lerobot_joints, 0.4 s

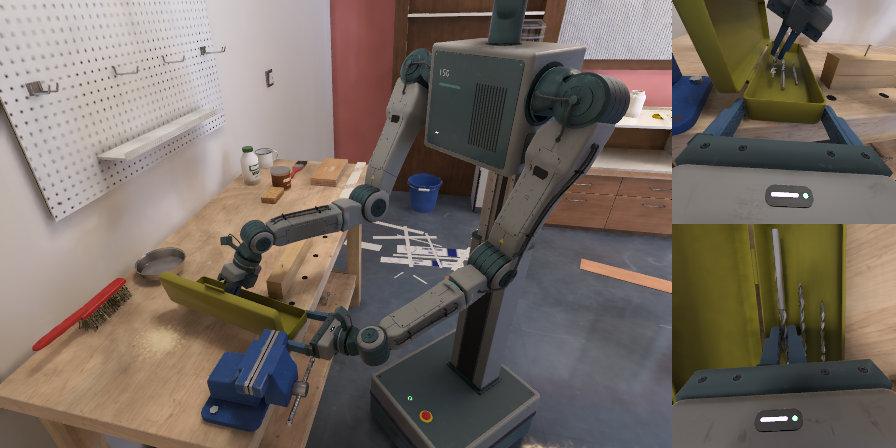R joints 30 -6 65 -11 -65 65, 761 -192 38, 51 -6 -86, -77 -49 -42, 9. L joints 13 -9 63 80 -53 80, 635 -25 16, 52 -84 -16, -85 -53 0, 100. Torso joints 926. Camera 909 652 737, -44 -75 -50, -85 52 -3
{"right_j1.pos": 30.1, "right_j2.pos": -6.1, "right_j3.pos": 65.5, "right_j4.pos": -10.5, "right_j5.pos": -65.1, "right_j6.pos": 65.2, "right_grip.pos": 8, "left_j1.pos": 12.7, "left_j2.pos": -8.8, "left_j3.pos": 63.4, "left_j4.pos": 80.0, "left_j5.pos": -53.0, "left_j6.pos": 79.6, "left_grip.pos": 90, "t1.pos": 926.1}

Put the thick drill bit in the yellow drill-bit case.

{"right_j1.pos": 30.8, "right_j2.pos": -6.0, "right_j3.pos": 62.1, "right_j4.pos": -10.7, "right_j5.pos": -62.5, "right_j6.pos": 65.8, "right_grip.pos": 19, "left_j1.pos": 12.7, "left_j2.pos": -8.8, "left_j3.pos": 63.5, "left_j4.pos": 79.8, "left_j5.pos": -52.9, "left_j6.pos": 79.8, "left_grip.pos": 81, "t1.pos": 926.0}
